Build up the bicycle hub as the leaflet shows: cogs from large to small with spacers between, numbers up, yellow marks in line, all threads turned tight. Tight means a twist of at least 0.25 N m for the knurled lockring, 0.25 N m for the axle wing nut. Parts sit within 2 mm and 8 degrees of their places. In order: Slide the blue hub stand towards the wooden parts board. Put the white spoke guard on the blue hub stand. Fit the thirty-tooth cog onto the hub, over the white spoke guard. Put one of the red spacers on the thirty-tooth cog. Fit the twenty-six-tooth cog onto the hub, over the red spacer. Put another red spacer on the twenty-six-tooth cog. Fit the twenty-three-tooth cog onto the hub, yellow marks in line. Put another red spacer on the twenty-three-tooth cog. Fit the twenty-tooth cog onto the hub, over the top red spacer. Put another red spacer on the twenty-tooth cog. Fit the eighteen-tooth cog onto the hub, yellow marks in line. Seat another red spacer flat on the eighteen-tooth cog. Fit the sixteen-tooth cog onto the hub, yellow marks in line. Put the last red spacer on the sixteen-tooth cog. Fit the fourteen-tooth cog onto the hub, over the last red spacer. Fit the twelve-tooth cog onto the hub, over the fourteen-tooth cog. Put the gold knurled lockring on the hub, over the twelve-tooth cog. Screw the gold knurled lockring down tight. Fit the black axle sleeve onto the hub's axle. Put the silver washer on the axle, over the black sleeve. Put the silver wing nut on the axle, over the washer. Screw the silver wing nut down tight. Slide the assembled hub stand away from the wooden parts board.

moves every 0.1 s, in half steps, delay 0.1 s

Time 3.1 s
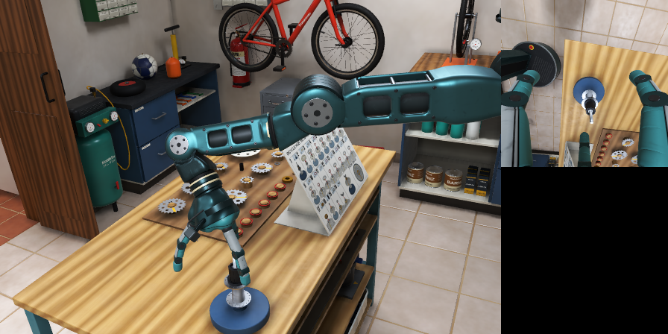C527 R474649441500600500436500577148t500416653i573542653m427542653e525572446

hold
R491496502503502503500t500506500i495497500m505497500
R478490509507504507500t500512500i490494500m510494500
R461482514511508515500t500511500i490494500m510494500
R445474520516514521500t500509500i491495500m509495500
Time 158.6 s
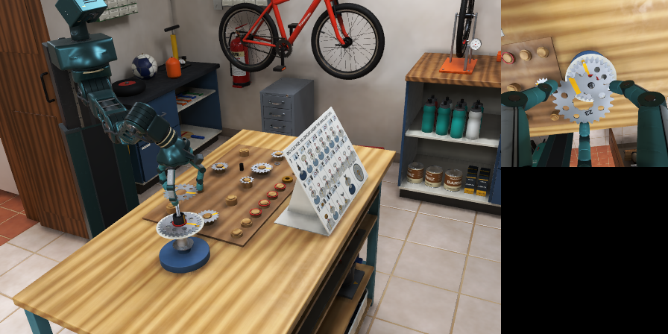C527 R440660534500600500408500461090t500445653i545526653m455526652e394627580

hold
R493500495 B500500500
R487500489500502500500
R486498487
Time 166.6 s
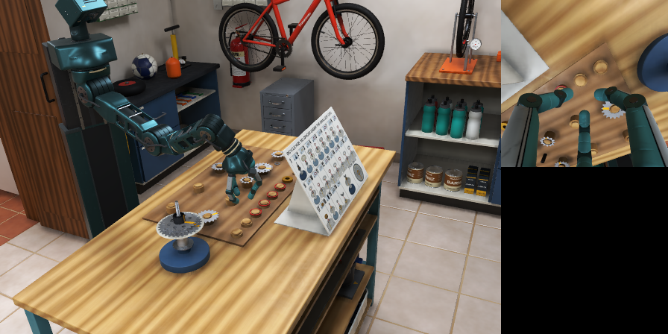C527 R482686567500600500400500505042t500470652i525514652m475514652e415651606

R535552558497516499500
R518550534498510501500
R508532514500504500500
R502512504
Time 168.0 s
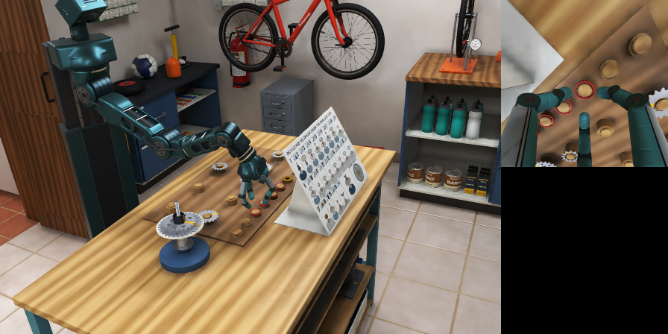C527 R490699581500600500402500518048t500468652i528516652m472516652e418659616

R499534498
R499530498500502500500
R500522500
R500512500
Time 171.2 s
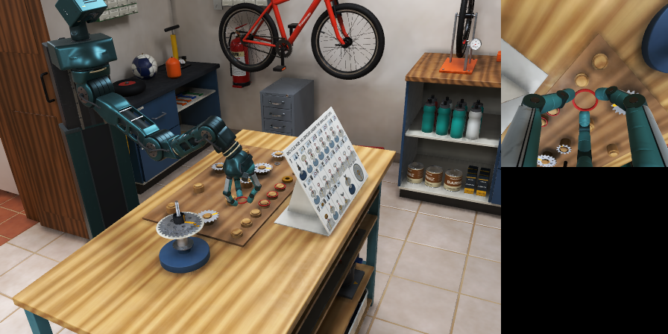C527 R479687565501600500404501528037t500474652i524514652m477513653e414656608

R435438433500516500500
R434438435500514500500
R432438436501514502500
R428440437499516503500
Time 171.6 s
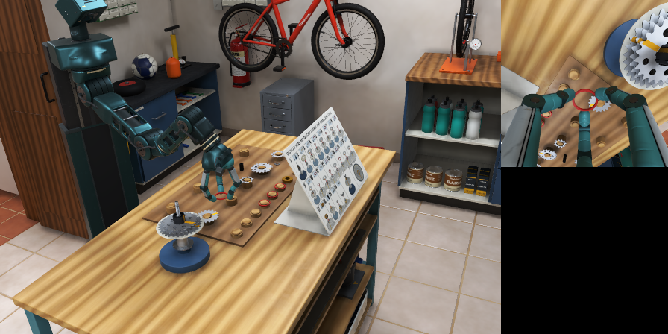C527 R465673551501600500408501539037t500474652i524514652m477513653e409651599

R424446438498516501500
R419454441500518500500
R417464442500518500500
R424480450501514502500
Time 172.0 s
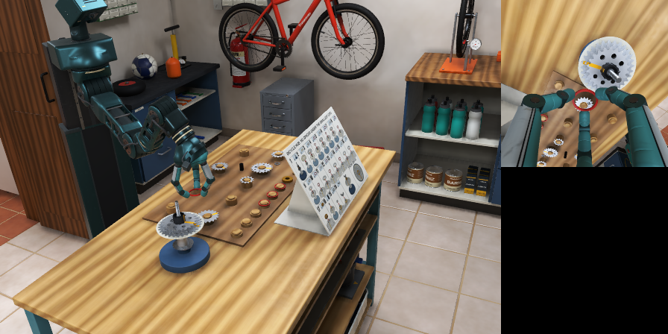C527 R448662538501600500414501550037t500474652i524514652m477513653e402645590

R438492460501512502500
R466498479
hold
hold
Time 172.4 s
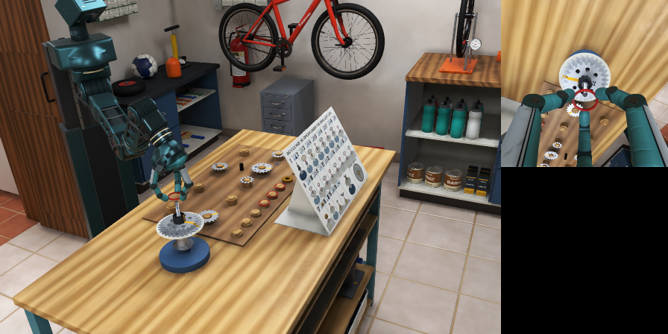C527 R437660531500600500417500556037t500474652i524514652m477513653e395643585

hold
R500522500
R499544498
R499552498
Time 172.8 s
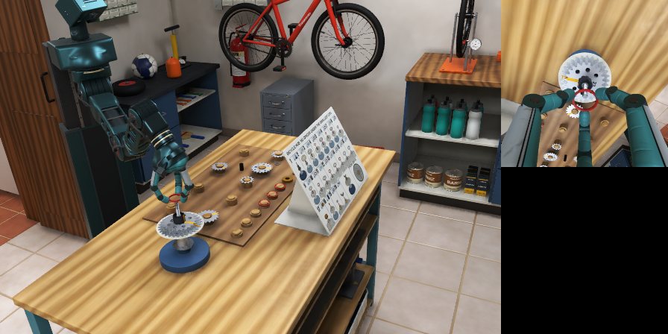C527 R437663531500600500417500556037t500474652i524514652m477513653e395645585

R500546500
R500542500
R500534500
R500522500
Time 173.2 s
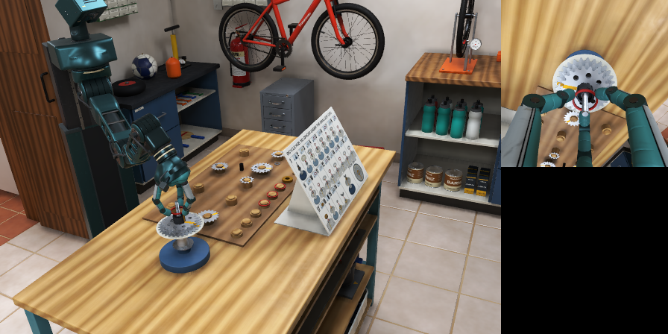C527 R437673531500600500417500556037t500474652i524514652m477513653e394651587

R500510500501500497500
hold
R500500500500500500500
hold
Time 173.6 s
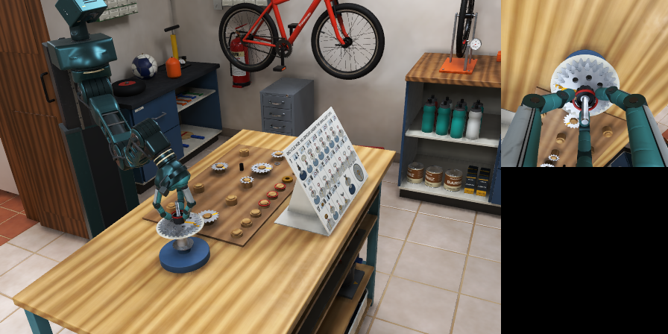C527 R437675531501600501417500556037t500474652i524514652m477513653e393653587

hold
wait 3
R498500501i497497499m504497498
Ri497497499m504497498
R500502500i497497499m504497498
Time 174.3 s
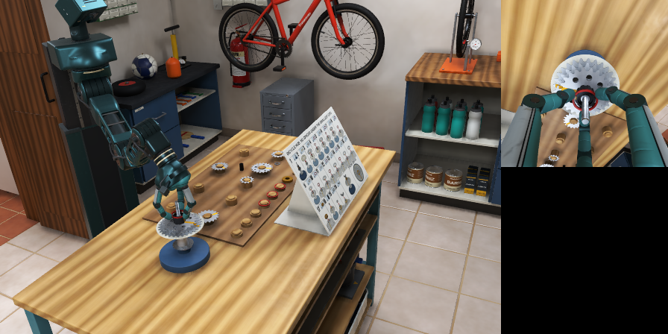C527 R437675531501600500417500556037t500474652i524514652m477513653e393653588

R500504500i497497499m504497498
Ri497497499
R500502500i497497499m504497499
Ri497497499m503497499
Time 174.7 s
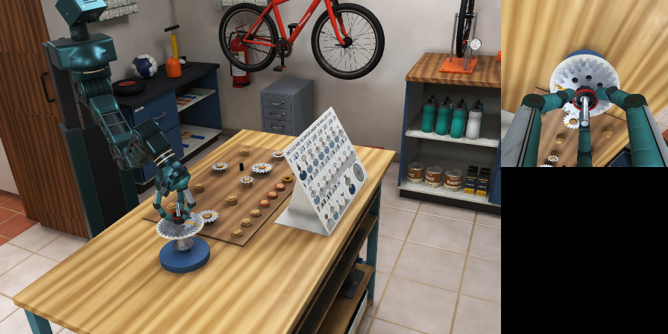C527 R437676531501600501417500556037t500474652i525514652m477513652e393654588

Ri497497499m503497499
Ri497497499m504497498
Ri497497499m504497498
R500502500i497497499
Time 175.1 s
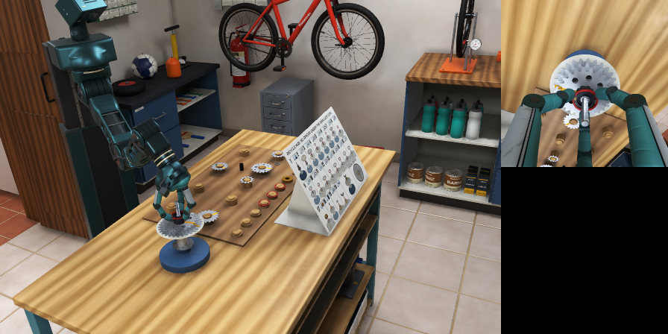C527 R437676531501600501417500556037t500474652i525514652m477513652e393654588

R501508502i497496499m503497499
R501512502498500501500i497496499m503497499
R500514500496500502500i497496499m503497499
R500514500i497496499
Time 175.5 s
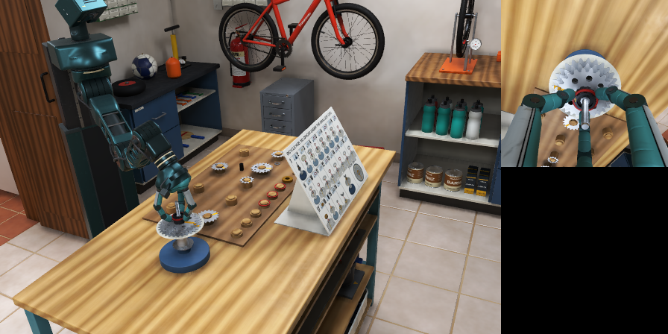C527 R437677531500600500417500556037t500474652i525514652m477513652e393655588

R501508502498500501500t500504499i497496499
Ri497496499
R500500500i497496499
Ri497496499
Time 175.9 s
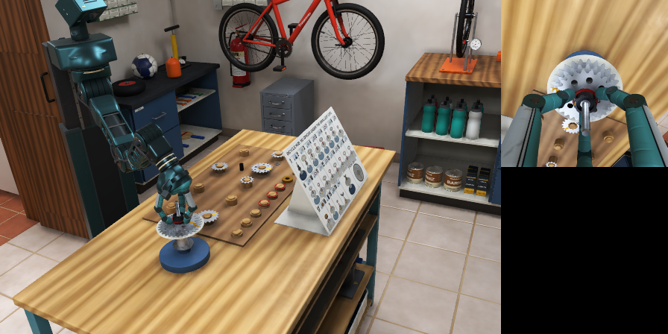C527 R437679531499600498417500556037t500474652i525514653m477513652e393656589

Rt500503499i497497499m503498499
Rt500501500i499499500m501499500
Rt500499500i501500500m499500500
Rt500498500i501501500m499501500
R500500500500498500500t500498500i502501500m498501500
Rt500498500i502501500m497501500
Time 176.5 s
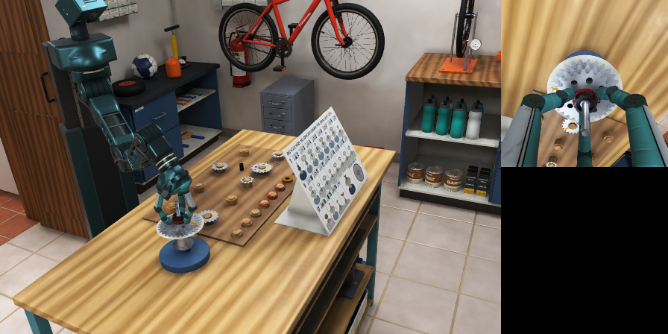C527 R437679531499600499417500556039t500473653i526515653m476514652e393656589

Rt500496500i504502500m496503500
hold
hold
hold
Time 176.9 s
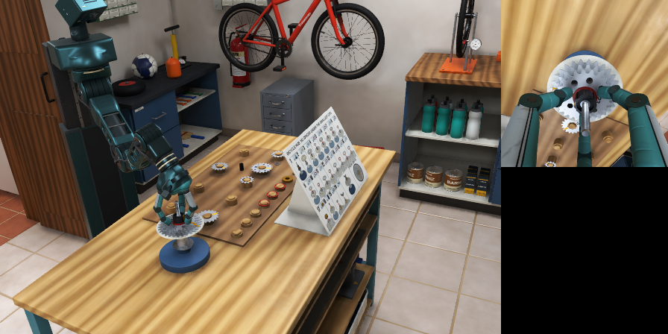C527 R437679531499600499417500555047t500469653i529517653m473516652e393656589

Ri499500500
R500496500t500497500i501500500m498501500
R500478500502500499500t500491500i506503500m493504500
R500454500t500486500i511506500m488507500
R500430500502500499500t500483500i514508500m485509500
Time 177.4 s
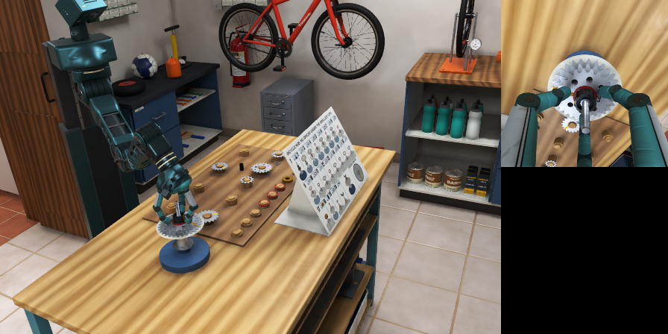C527 R437677531500600499417500555053t500465653i531518653m470517652e393655588

R501418502t500485500i514508499m486508500
R513426511500496500500t500490500
R528446523500492500500m495503500
R540474533501490502500i502501500
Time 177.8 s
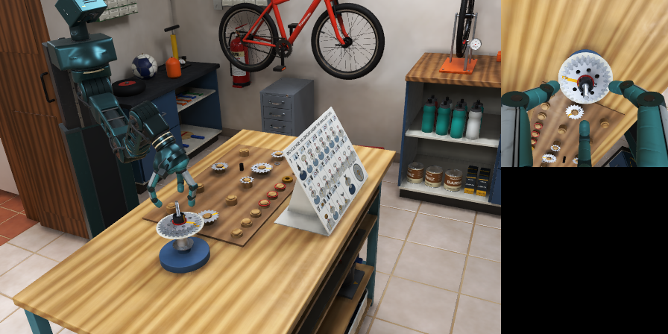C527 R438662532500600499416501554090t500447653i546526652m454526653e396645585

R548494540501490502500
R562506553500486500500
R573512570500482500500
R576516579500480500500
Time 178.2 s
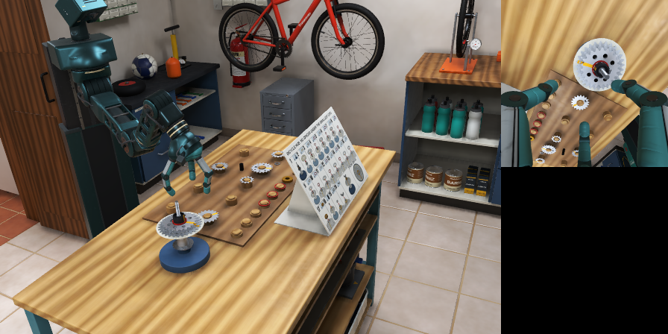C527 R449659541500600500412500547093t500445653i548528652m453527653e402643589

R575520582502480499500
R572526584502480499500
R566528585500480500500
R562530587499480498500
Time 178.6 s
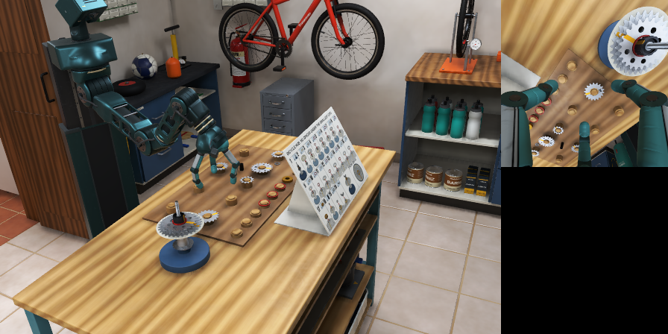C527 R463662556500600500406500535093t500445653i548528652m453527653e411647599

R560530591499480498500
R556530593500480500500
R552530593502480499500
R546532595502480499500
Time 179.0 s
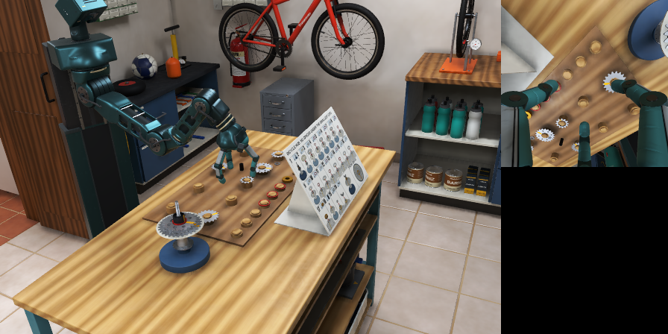C527 R478670578500600499402500519093t500445653i548528652m453527653e418652610

R544532599500482500500
R540530601500482500500
R537530603502480499500
R532532603502480499500
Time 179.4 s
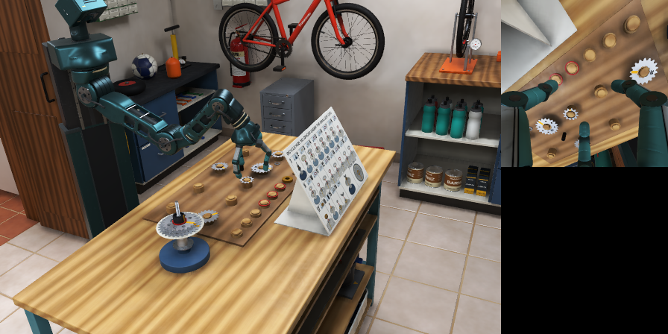C527 R488676599500600500400500504093t500445653i548528652m453527653e422657622

R528532603500480500500
R523530603500480500500
R519530603500480500500
R513532606500480500500
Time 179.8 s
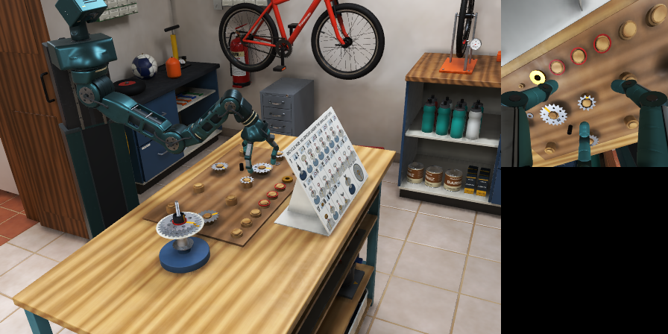C527 R494683619500600500400500491093t500445653i548528652m453527653e423662635

R512532607502480499500
R507530607502480499500
R502532601500482500500
R500538577500486500500
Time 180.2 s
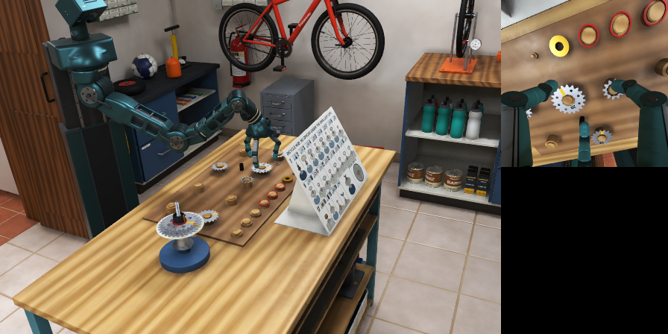C527 R497690645500600500403500474093t500445653i548528652m453527653e423666647

R498544547502490499500
R500530521502496499500
hold
hold
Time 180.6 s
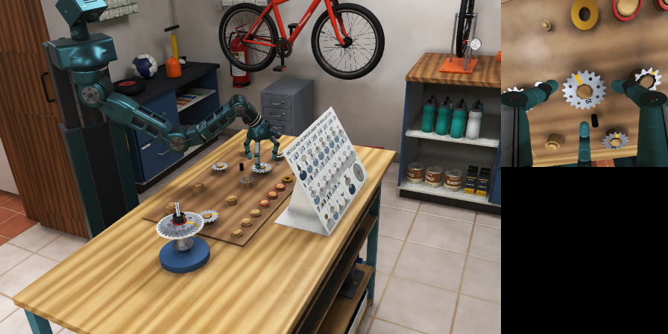C527 R497698657500600500406500467093t500445653i548528652m453527653e421670652

hold
hold
hold
hold
R501516497500502500500
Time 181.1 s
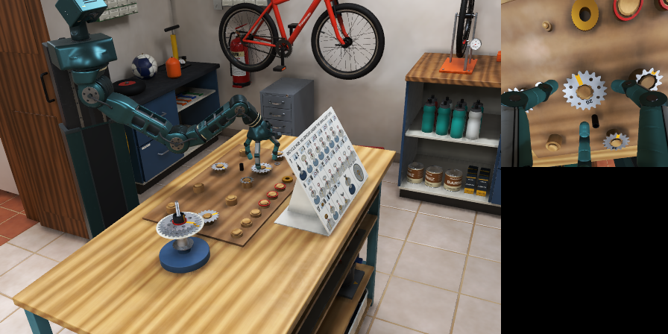C527 R497698657500600500406500467093t500445653i548528652m453527653e421670652

R501532497500504500500
R502536499500504500500
R500530500
R500518500500502500500
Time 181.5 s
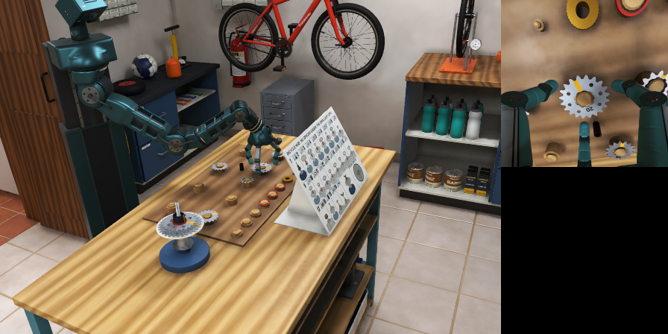C527 R497703656500600500405500469093t500445653i548528652m453527653e420672653

hold
hold
R500500500500498500500t500503500i498499500m502499500
R500500500t500508500i493496500m507496500
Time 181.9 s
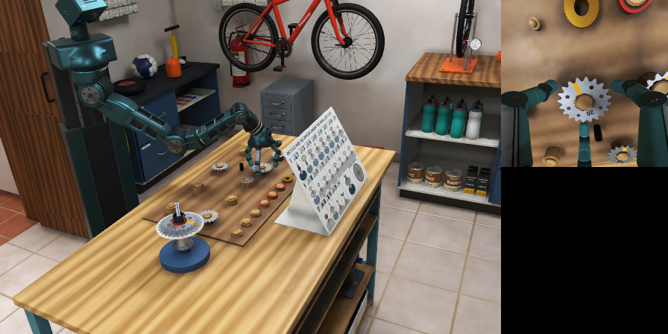C527 R497706656500600500405500470093t500445653i548528652m453527653e419673653

R500498500500498500500t500501500i498499500m502499500
R500498500500496500500t500504500i494497500m506497500
Rt500504500i497498500m503498500
Ri496497500m504497500
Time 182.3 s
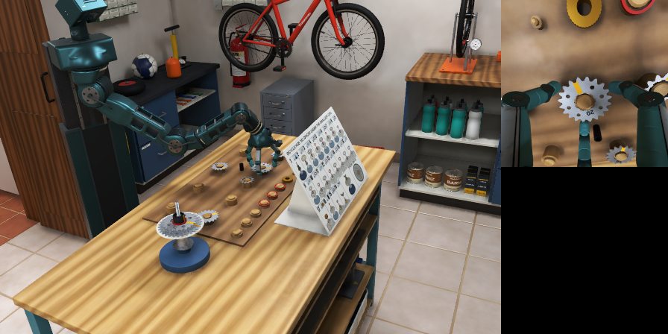C527 R497705656500600500405500468083t500450653i543525652m457525653e419672652

Rt500501500i499500500m501500500
Rt500503499i495497499m505497499
hold
Rt500504499m506497499
hold
hold
R500500500
R503500501
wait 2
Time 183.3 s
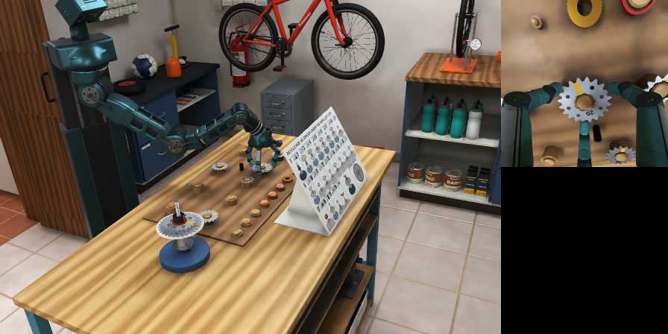C527 R497706656500600500405500468079t500453652i541524652m459524652e419672652

hold
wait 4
R501496497
R501488497
R501476497
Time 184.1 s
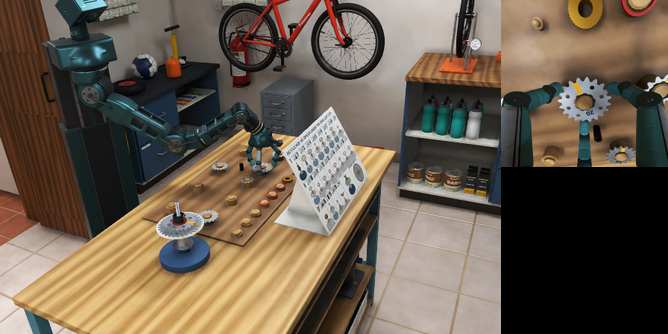C527 R498705656500600500405500467079t500453652i541524652m459524652e419672652

R501456486
R502442465
R503448433
R500464407
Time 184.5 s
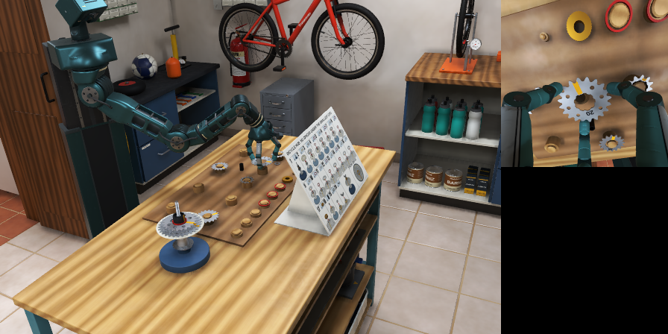C527 R498695651500600500405500467079t500453652i541524652m459524652e422668650

R497470393500498500500
R495472392
R488472393
R485472395
